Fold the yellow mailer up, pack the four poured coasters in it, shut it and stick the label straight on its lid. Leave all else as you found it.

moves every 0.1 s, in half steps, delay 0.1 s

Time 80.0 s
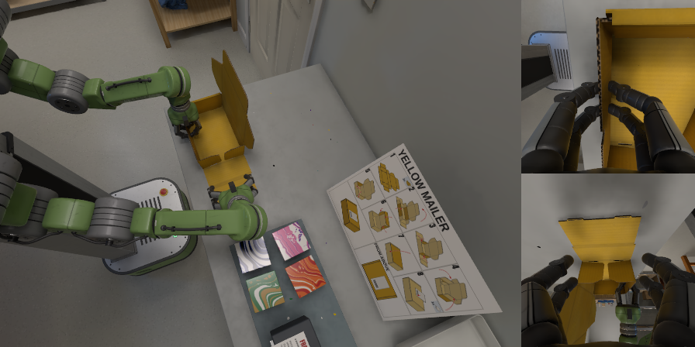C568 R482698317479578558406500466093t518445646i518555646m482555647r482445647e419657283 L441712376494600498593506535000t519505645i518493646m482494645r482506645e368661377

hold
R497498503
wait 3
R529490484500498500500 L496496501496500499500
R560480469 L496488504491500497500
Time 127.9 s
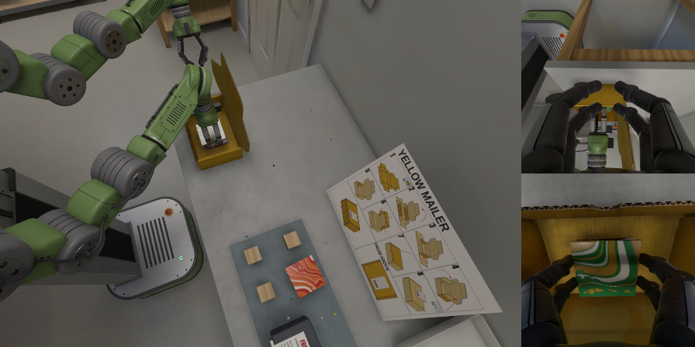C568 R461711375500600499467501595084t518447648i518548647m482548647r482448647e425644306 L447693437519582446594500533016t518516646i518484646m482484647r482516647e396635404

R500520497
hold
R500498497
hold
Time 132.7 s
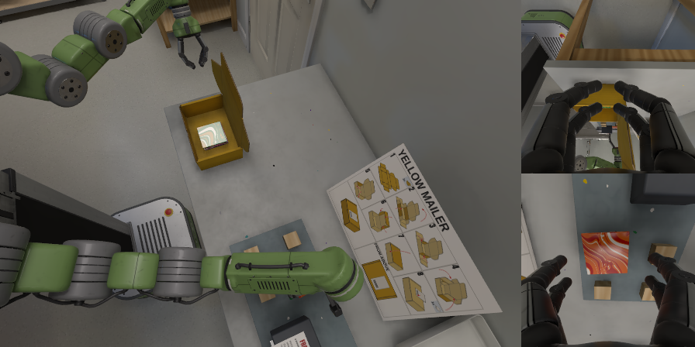C568 R537694253499600501409499458113t518436646i518565647m482564647r482436647e461647254 L447693437519582446594500533016t518516646i518484646m482484647r482516647e396635404

hold
R497506500
R500540500
R501574499
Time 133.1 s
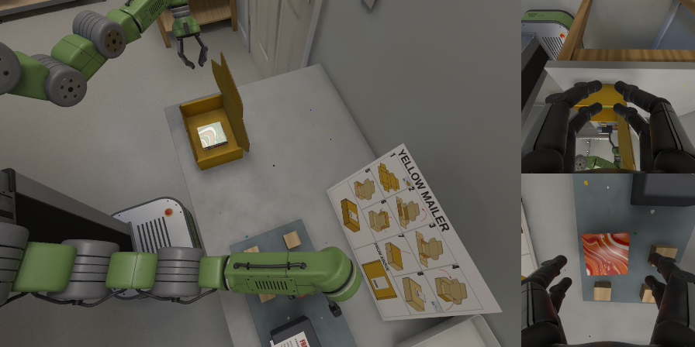C568 R537697253500600500409500458113t518436646i518565647m482564647r482436647e460649254 L446693437519582446594500533016t518516646i518484646m482484647r482516647e396635404

R500576497
R497558497
R497530497
hold
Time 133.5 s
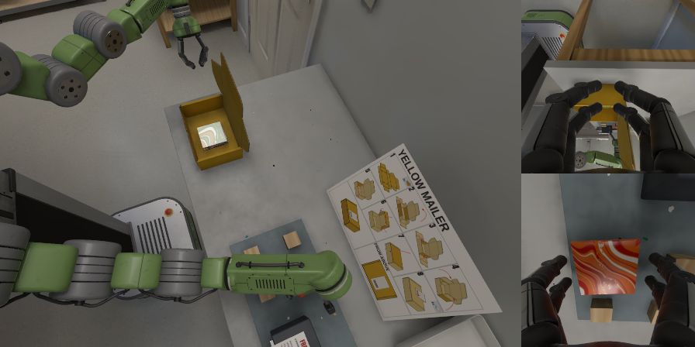C568 R537710253500600500409500458113t518436646i518565647m482564647r482436647e459653254 L447693437519582446594500533016t518516646i518484646m482484647r482516647e396635404

hold
hold
Rt500504500i500499500m500498500r500503500
Rt500509500i500493500m500493500r500508500
Rt500512500i500489500m500489500r500512500
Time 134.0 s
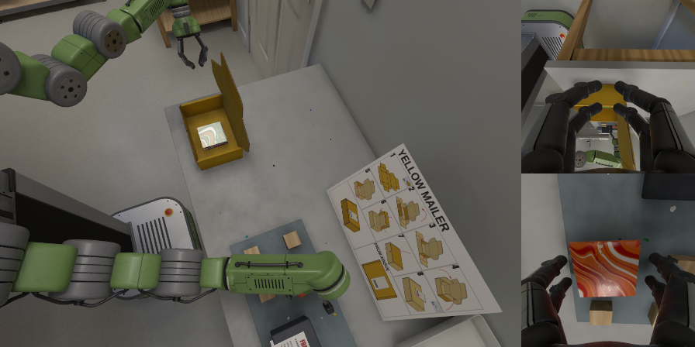C568 R537710253500600500409500458110t518438646i518564647m482563647r482437647e459654254 L447693437519582446594500533016t518516646i518484646m482484647r482516647e396635404

Rt500509500i500489500m500489500r500512500
Rt500506500i500489500m500489500r500512500
Rt500491500i500489500m500489500r500512500
Rt500495500i500497500m500497500r500504500
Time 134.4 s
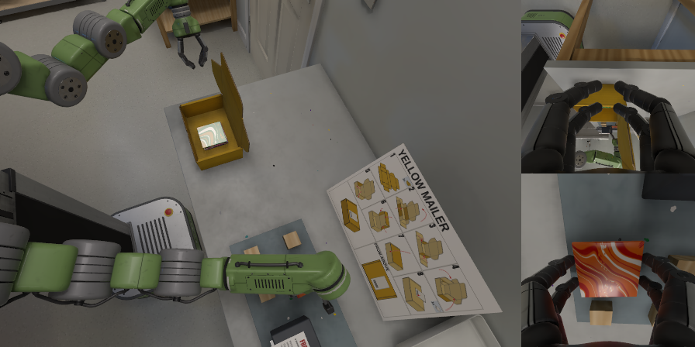C568 R537710253500600500409500458088t518448647i518552647m482552647r482449646e459654254 L447693437519582446594500533016t518516646i518484646m482484647r482516647e396635404

Rt500505501i500488500m500487500r500515500
Rt500517501i500477499m500476499r500526499
Rt500517501i500474498m500473498r500530498
R497492500t500514500
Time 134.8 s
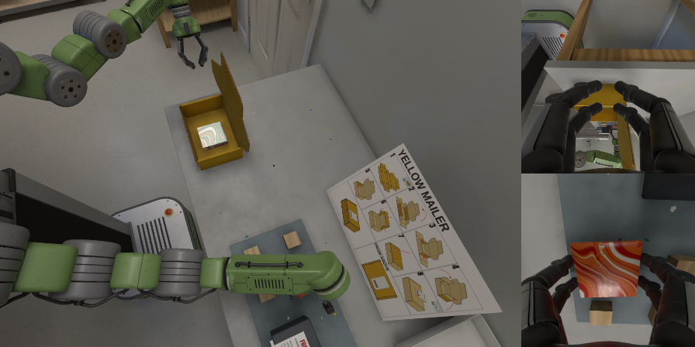C568 R537710253500600500409500458085t518448647i518549647m482549647r482449646e459654254 L447693437519582446594500533016t518516646i518484646m482484647r482516647e396635404

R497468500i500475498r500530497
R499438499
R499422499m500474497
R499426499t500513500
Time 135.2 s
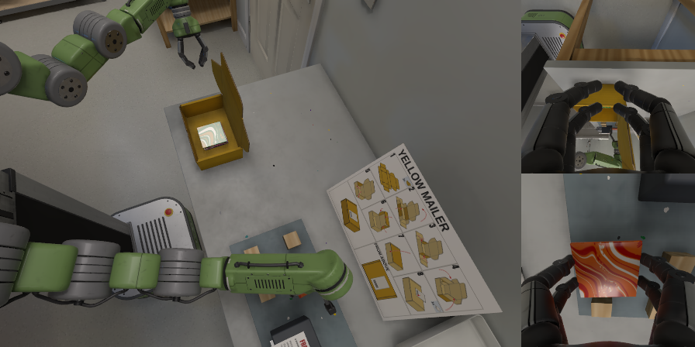C568 R537701253501600500409501458084t518448648i518549647m482549647r482449646e460650254 L447693437519582446594500533016t518516646i518484646m482484647r482516647e396635404

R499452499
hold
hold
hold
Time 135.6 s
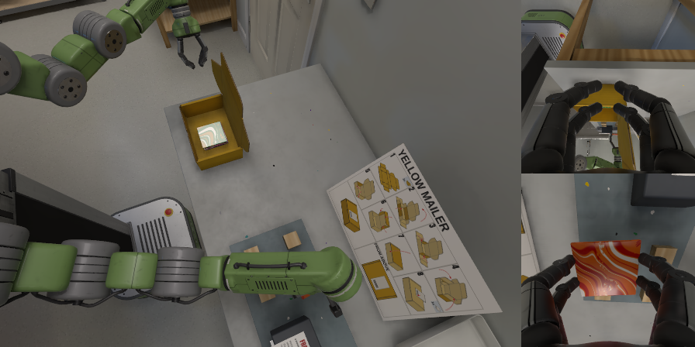C568 R537693253501600500409500458081t518450648i518546647m482547647r482452647e461647254 L447693437519582446594500533016t518516646i518484646m482484647r482516647e396635404

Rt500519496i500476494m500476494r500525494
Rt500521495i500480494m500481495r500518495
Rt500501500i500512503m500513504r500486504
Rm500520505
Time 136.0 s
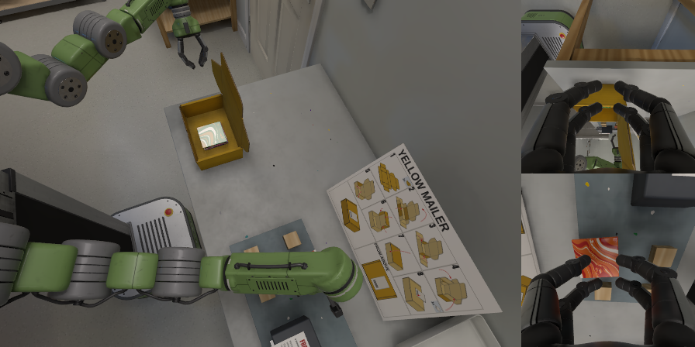C568 R537693253500600500409500458021t518476644i518513641m482513641r482488641e461647254 L447693437519582446594500533016t518516646i518484646m482484647r482516647e396635404

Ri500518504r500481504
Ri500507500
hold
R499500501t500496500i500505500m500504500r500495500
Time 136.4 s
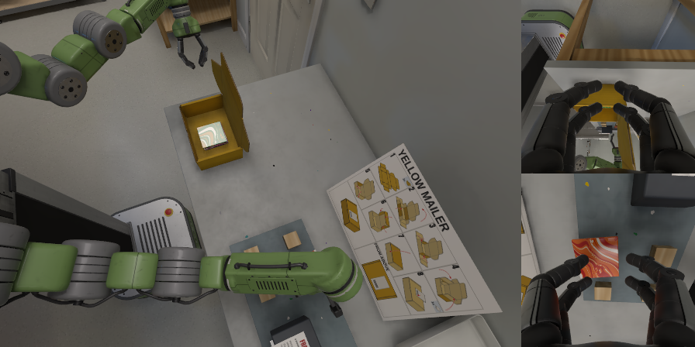C568 R537694253500600500409500458051t518466647i518533647m482534646r482466647e461647254 L447693437519582446594500533016t518516646i518484646m482484647r482516647e396635404

R503502506500498500500t500491500i500510500m500509500r500490500
R507504507t500486500i500514500m500514500r500486500
R507506507500498500500t500483500i500517500m500517500r500483500
R507506507500498500500t500483500i500518500m500518500r500482500
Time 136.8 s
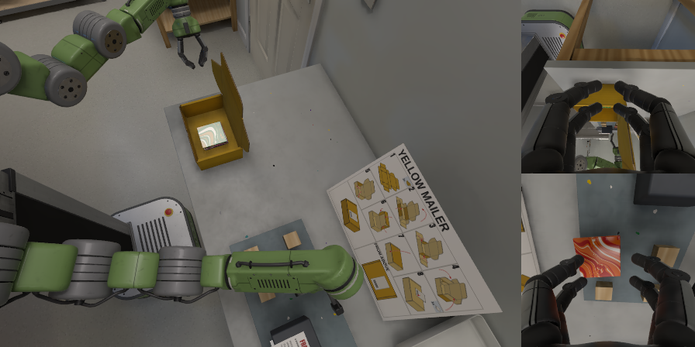C568 R538694254500600500409500457075t518454647i518545647m482545646r482455647e462646255 L447693437519582446594500533016t518516646i518484646m482484647r482516647e396635404

R507506507500496500500t500484500i500516500m500516500r500484500
R507504507
R507504507
R506504506500498500500m500502500
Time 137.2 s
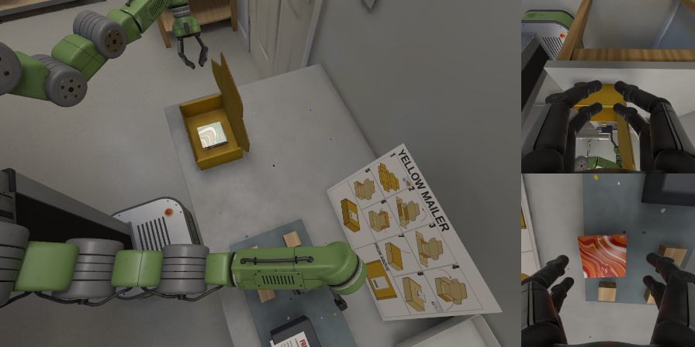C568 R540696256500600500410500456111t518436647i518563647m482563647r482437647e464646256 L447693437519582446594500533016t518516646i518484646m482484647r482516647e396635404

hold
hold
Rt500501500
hold
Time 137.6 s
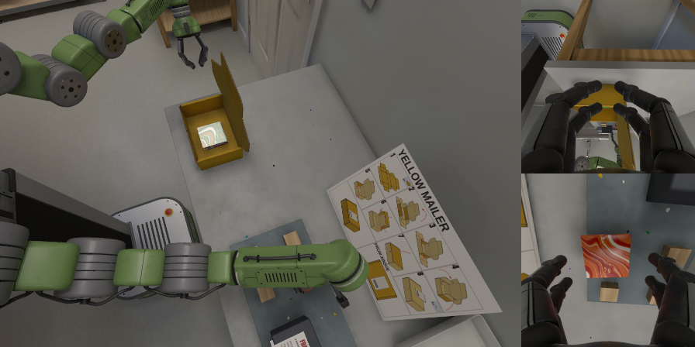C568 R541696256500600500411500455112t518436647i518563647m482564647r482436647e464645256 L447693437519582446594500533016t518516646i518484646m482484647r482516647e396635404

R499512499
R499540499
R499560499501498499500
R499560499
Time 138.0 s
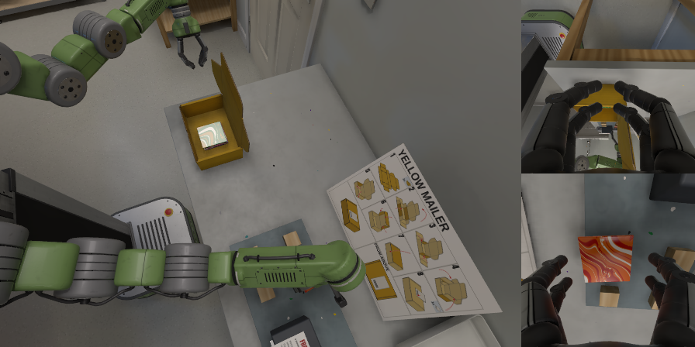C568 R541704257499600500411500454111t518436647i518563647m482564647r482436647e464648256 L447693437519582446594500533016t518516646i518484646m482484647r482516647e396635404

R499544499
R497520500499500499500
R496504499
hold
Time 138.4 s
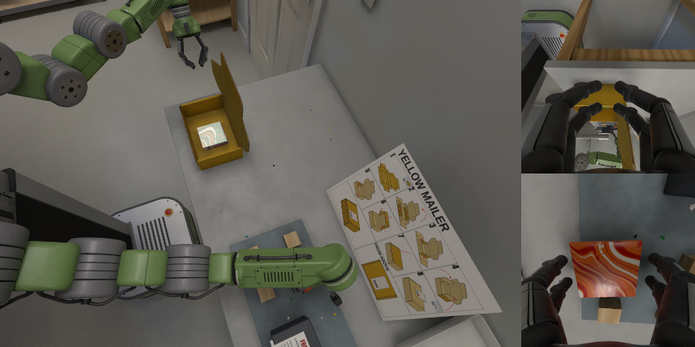C568 R541710256500600500411500454111t518436647i518563647m482564647r482436647e463650256 L447693437519582446594500533016t518516646i518484646m482484647r482516647e396635404

hold
Rt500505500i500496500m500495500r500504500
Rt500510500i500490500m500490500r500510500
Rt500511500i500489500m500488500r500511500
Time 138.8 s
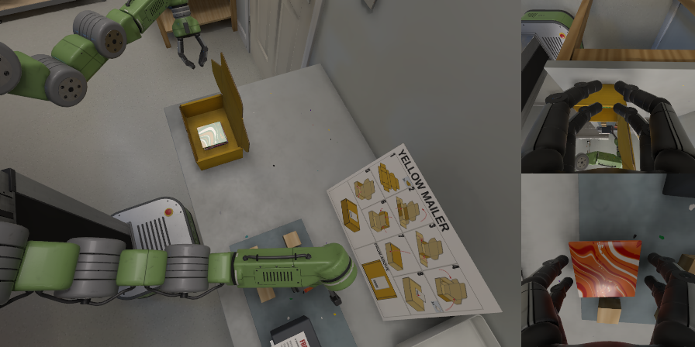C568 R541710256500600500411500454102t518441647i518559647m482559647r482441647e463650256 L447693437519582446594500533016t518516646i518484646m482484647r482516647e396635404

Rt500508500i500489500m500488500r500511500
Rt500505500i500489500m500488500r500511500
Rt500502500i500501500m500500499r500499500
Rt500499500i500492500m500491500r500509500
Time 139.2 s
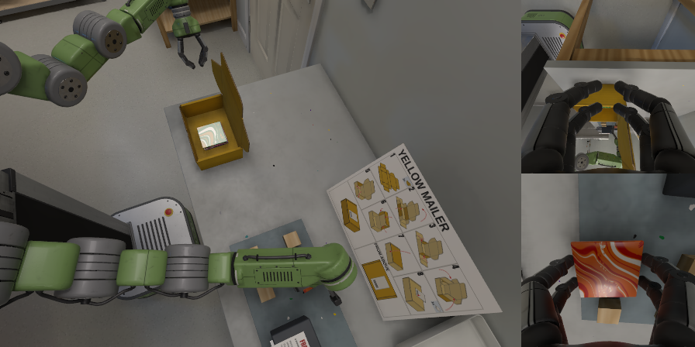C568 R541710256500600500411500454088t518448647i518552647m482551646r482447647e463650256 L447693437519582446594500533016t518516646i518484646m482484647r482516647e396635404

Rt500507501i500481500m500481500r500520500
Rt500514501i500472498m500472498r500529498
Rt500515500i500475498m500474498
Rr500530498
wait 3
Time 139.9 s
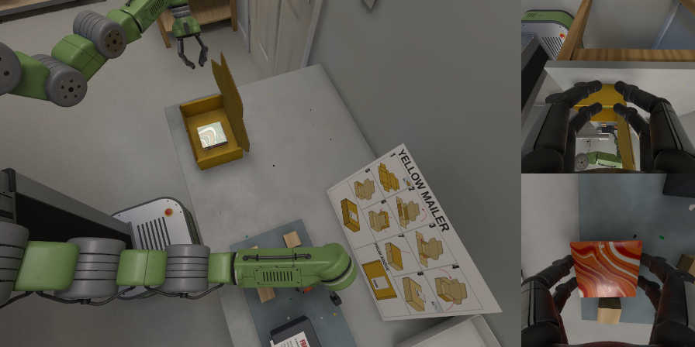C568 R541710256500600500411500454084t518448647i518549647m482548647r482448647e463650256 L447693437519582446594500533016t518516646i518484646m482484647r482516647e396635404

R499484499
R499454499
R499430499
R497422500
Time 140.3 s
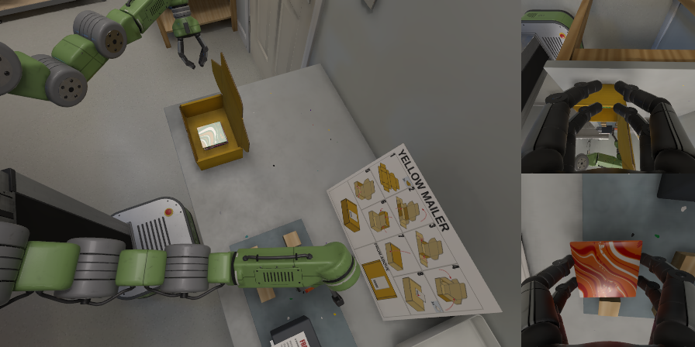C568 R541702256501600500411500454084t518448647i518548647m482548647r482448647e464648256 L447693437519582446594500533016t518516646i518484646m482484647r482516647e396635404

R496436499
R497464500
hold
hold
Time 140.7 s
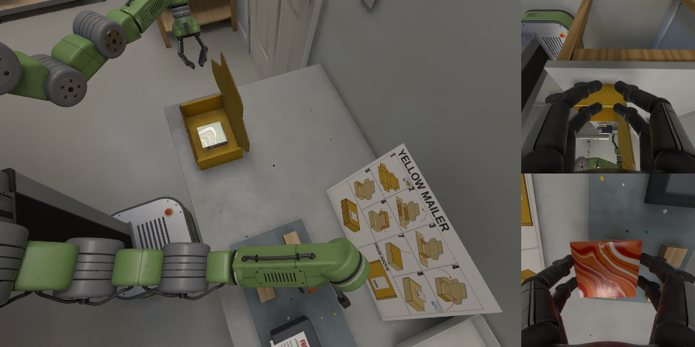C568 R541693257500600500411500454084t518448647i518548647m482548647r482448647e464644256 L446693437519582446594500533016t518516646i518484646m482484647r482516647e396635404

R497500497
R480498514500508500500
R447494549500524500500
R419492578500536500500
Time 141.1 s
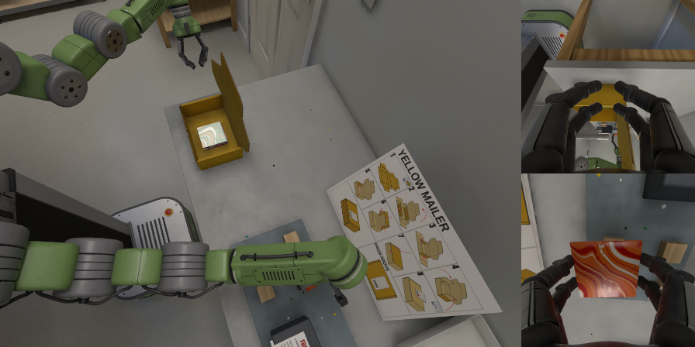C568 R536693261500600500408500461084t518448647i518548647m482548647r482448647e460647258 L447693437519582446594500533016t518516646i518484646m482484647r482516647e396635404

R409492588500540500500
R408492589501540501500
R408494589501540501500
R412494588503540503500
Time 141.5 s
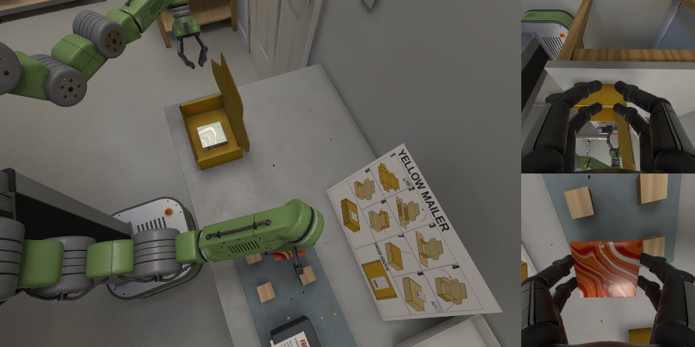C568 R517692280502600499401502489084t518448647i518548647m482548647r482448647e444651265 L446693437519582446594500533016t518516646i518484646m482484647r482516647e396635404

R412494588501540504500
R409494588501540504500
R409494588501540501500
R409492588501542501500
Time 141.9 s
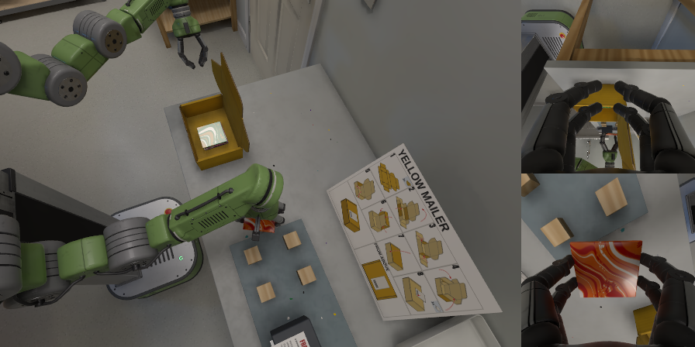C568 R499691298501600499402501518084t518448647i518548647m482548647r482448647e430649269 L447693437519582446594500533016t518516646i518484646m482484647r482516647e396635404

R409492588501542501500
R412494588503540503500
R414494592503540503500
R424496599503542503500
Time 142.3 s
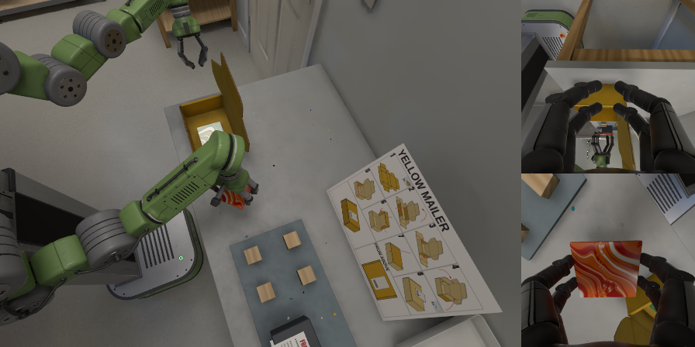C568 R480689318501600499411501547084t518448647i518548647m482548647r482448647e420646272 L446693437519582446594500533016t518516646i518484646m482484647r482516647e396635404

R441498607501544501500
R455500615501544501500
R461500621501544501500
R464498621501546501500
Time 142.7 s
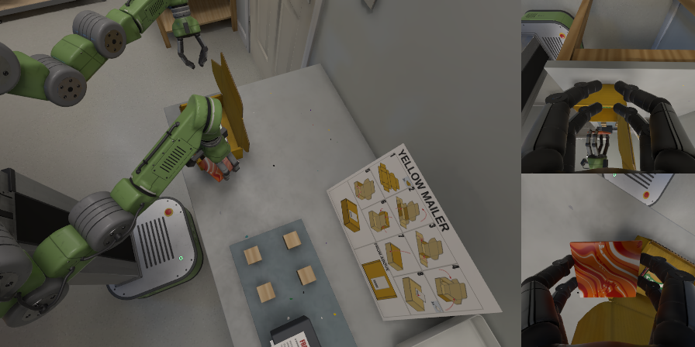C568 R470690342500600499431501572084t518448647i518548647m482548647r482448647e421641283 L447693437519582446594500533016t518516646i518484646m482484647r482516647e396635404

R464498618503546500500
R464500618504544499500
R464506615504544499500
R470530597504536499500
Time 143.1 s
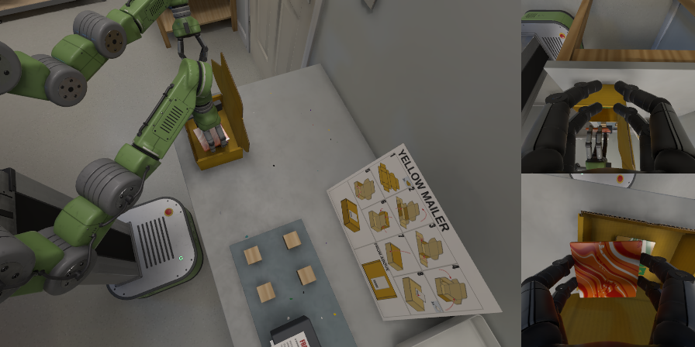C568 R463691367500600498458502591084t518448647i518548647m482548647r482448647e424634300 L447693437519582446594500533016t518516646i518484646m482484647r482516647e396635404

R481574557504522499500
R492592523
R497570503
R500542497
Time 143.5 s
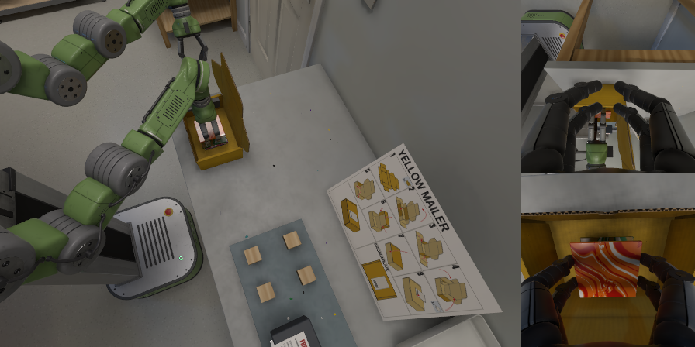C568 R460706375500600499467501594084t518448647i518548647m482548647r482448647e425639306 L447693437519582446594500533016t518516646i518484646m482484647r482516647e396635404

R499534496503500500500
R499528499
hold
hold
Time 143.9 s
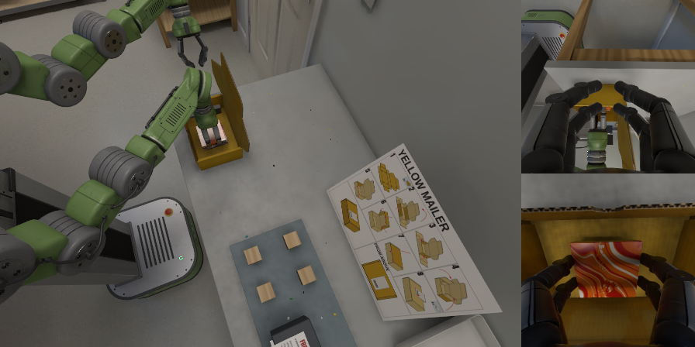C568 R460712375500600499467501594084t518448647i518548647m482548647r482448647e425642306 L446693437519582446594500533016t518516646i518484646m482484647r482516647e396635404

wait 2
Rt500507501i500487500m500486500r500517500
Rt500501500i500499500m500499500r500502500
Rt500499500i500501500m500501500r500499500
Rt500499500i500501500m500501500r500499500
Rt500498500i500501500m500501500r500498500
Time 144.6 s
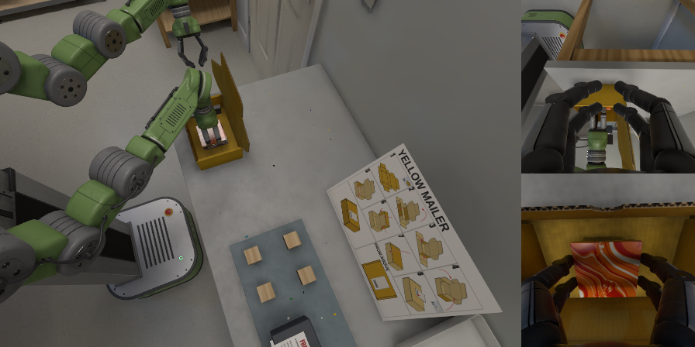C568 R460712375500600500467500594088t518446647i518550647m482550647r482446647e425642306 L447693437519582446594500533016t518516646i518484646m482484647r482516647e396635404

Rt500498500i500502500m500502500r500498500
Rt500493500i500509500m500509500r500492500
Rt500490499i500513500m500513500r500489500
Rr500493500
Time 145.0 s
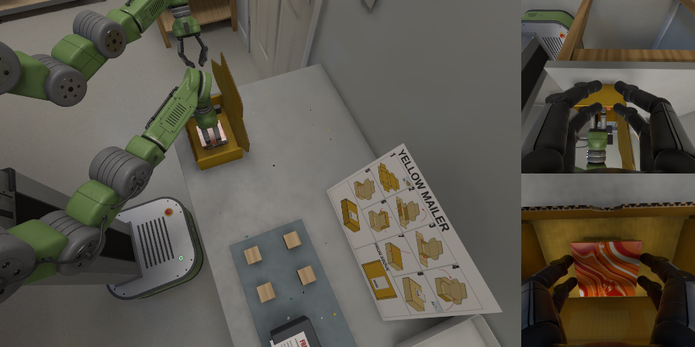C568 R460712375500600500467500594099t518441647i518556647m482556647r482441647e425642306 L447693437519582446594500533016t518516646i518484646m482484647r482516647e396635404

R500500497
Rt500499500
hold
Rt500501500
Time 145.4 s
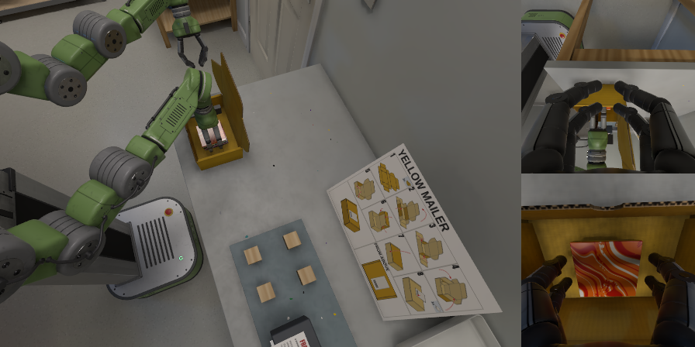C568 R460712375500600500467500594113t518435647i518564647m482564647r482436647e425642306 L447693437519582446594500533016t518516646i518484646m482484647r482516647e396635404

hold
R497484497
R497454497e500494500
R499422496e500484500
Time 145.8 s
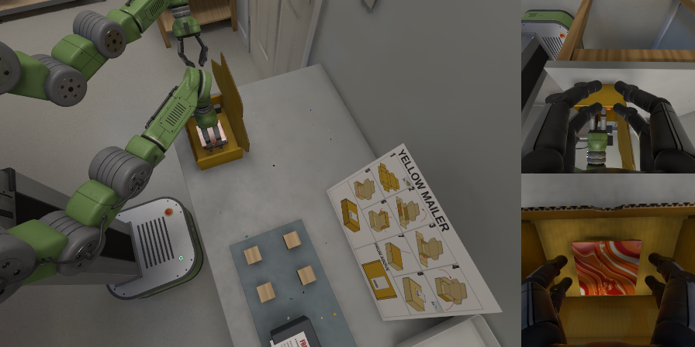C568 R460708375500600500467500594112t518436647i518564647m482564647r482436647e424641306 L447693437519582446594500533016t518516646i518484646m482484647r482516647e396635404

R500398494
R502400475500490500500
R509426439499472501500
R516458406497458500500
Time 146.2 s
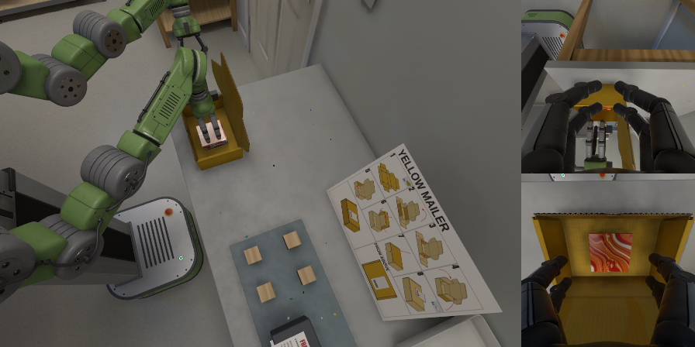C568 R461689369501600501458499591112t518436647i518564647m482564647r482436647e424636301 L446693437519582446594500533016t518516646i518484646m482484647r482516647e396635404

R519480388497450500500
R518492381499446501500
R518496381499444501500
R519498382496444501500
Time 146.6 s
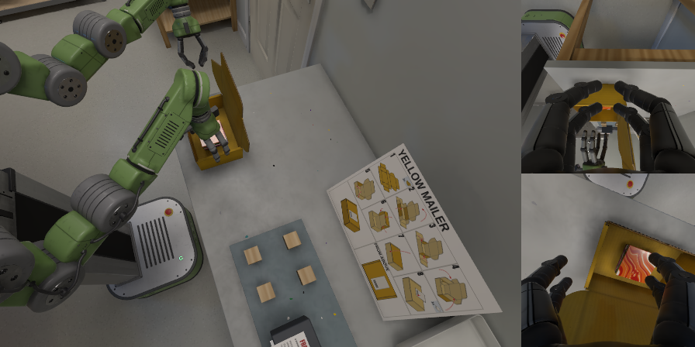C568 R465686346501600502427499569112t518436647i518564647m482564647r482436647e420641284 L447693437519582446594500533016t518516646i518484646m482484647r482516647e396635404

R519498382496444501500
R515498404497454500500
R508500446497476500500
hold
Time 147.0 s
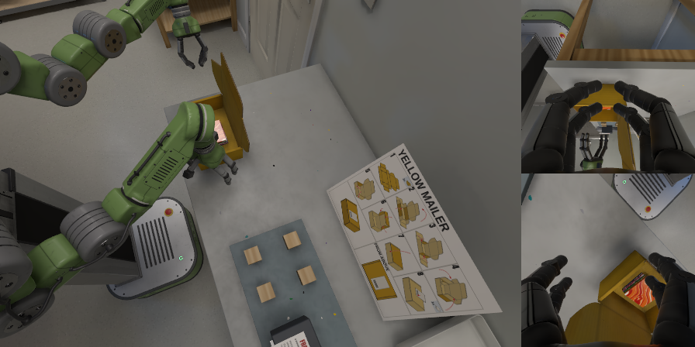C568 R469686327500600501410500544112t518436647i518564647m482564647r482436647e416644274 L446693437519582446594500533016t518516646i518484646m482484647r482516647e396635404

hold
hold
hold
hold
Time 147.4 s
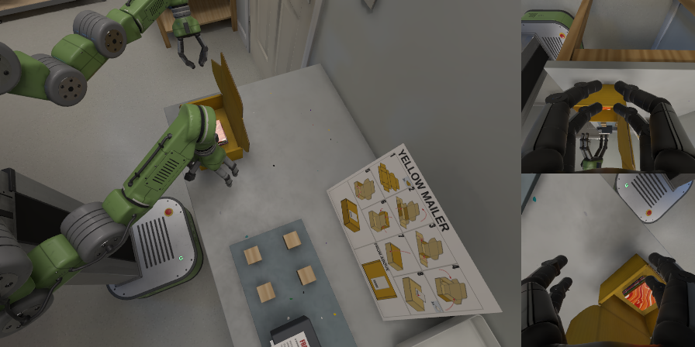C568 R469686328500600500410500543112t518436647i518564647m482564647r482436647e417644274 L447693437519582446594500533016t518516646i518484646m482484647r482516647e396635404

R500498494
hold
hold
hold
B499502500
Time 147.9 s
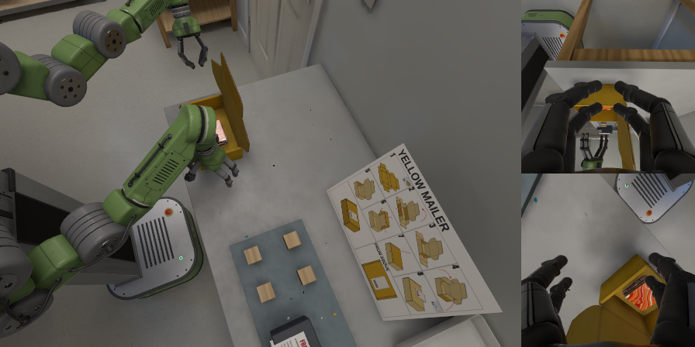C568 R469686327500600500410500544112t518436647i518564647m482564647r482436647e417644274 L447693437519582446594500533016t518516646i518484646m482484647r482516647e396635404

B494510499
B488522498
B481535497
B476545496
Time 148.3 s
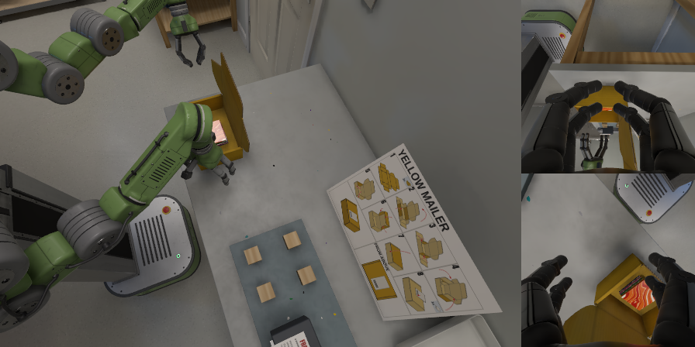C568 R463687331499600500410499544112t518436647i518564647m482564647r482436647e409644280 L441693441518583446595500532016t518516646i518484646m482484647r482516647e389635410

B472551496
B471553496
B472552496
L504498493500500500500 B475547495
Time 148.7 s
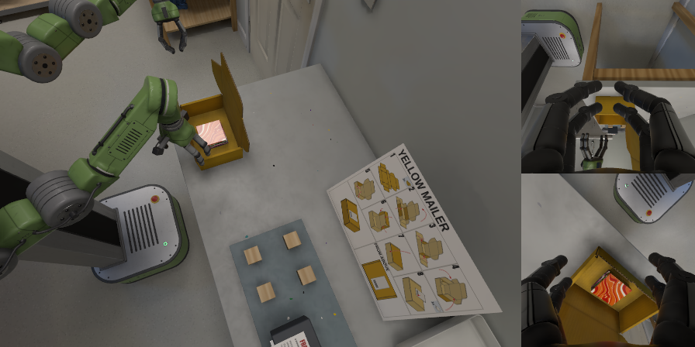C568 R443686349500600500411500545112t518436647i518564647m482564647r482436647e390644296 L422693459518582446595500531016t518516646i518484646m482484647r482516647e372635426

B479540496
B484530497
B490518499
hold
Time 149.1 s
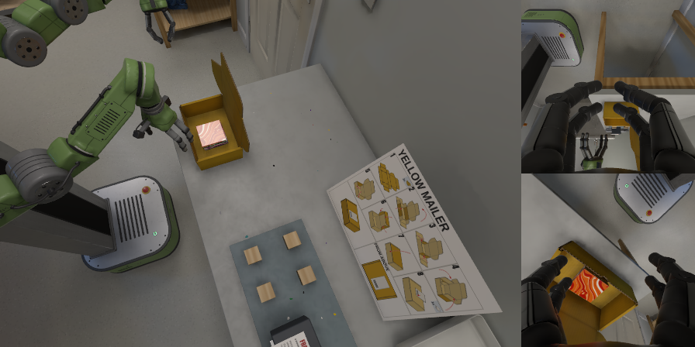C568 R432686358500600499411500546112t518436647i518564647m482564647r482436647e379644305 L413693468518582445595500530016t518516646i518484646m482484647r482516647e362635436

hold
hold
hold
hold
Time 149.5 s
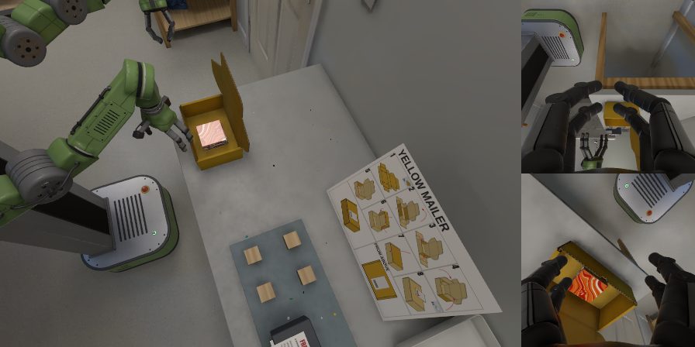C568 R433687357500600500411500546112t518436647i518564647m482564647r482436647e379644305 L414693467517582446595500530016t518516646i518484646m482484647r482516647e362635436

hold
hold
hold
hold
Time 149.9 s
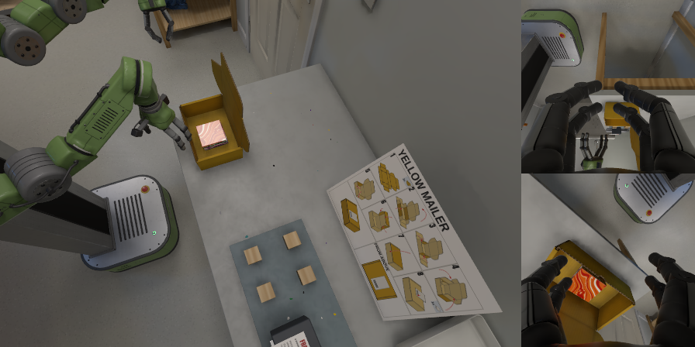C568 R432686358500600500411500546112t518436647i518564647m482564647r482436647e379644306 L413693468518582445595500531016t518516646i518484646m482484647r482516647e362635436

hold
R517498477513496496500t500502500m500499500r500501500e497522483 L514470466513496496500t500502500i500499500m500498499r500502500
R535496458525492491500t500507500i500494499m500493500r500506500 L526442436524494490500t500508500i500493500m500493499r500507500
R544494443532490490500t500512500i500490500m500488500r500511500e493524476 L533424412529492487500t500513500i500487500m500487500r500513500e472526397
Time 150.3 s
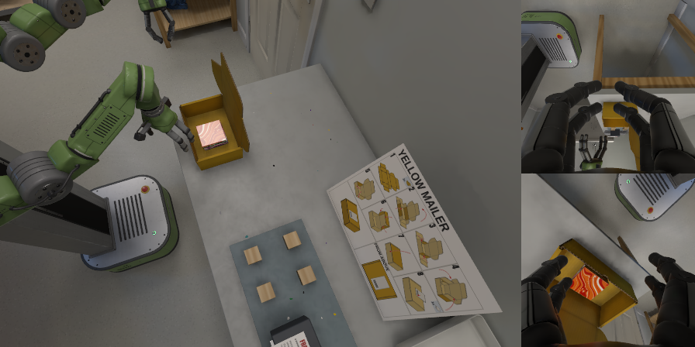C568 R436686354503600508410499543107t518439647i518562647m482562647r482438647e378648302 L416688462522586453594494533021t518519646i518482646m482482646r482518647e359637427

R549492436534490488500i500489500m500488500r500511500 L538416403532492484500t500516500i500483500m500483500r500516500
R551494436535490487500t500506500i500489500m500488500r500511500 L540418402532492484500t500514500i500485500m500485500r500515500
R553496440535488487500t500504500i500489500m500488500r500511500 L541418406531492485500m500490500r500510500
R554496444534488485500t500504500i500489500m500488500r500511500 L542420407532492487500
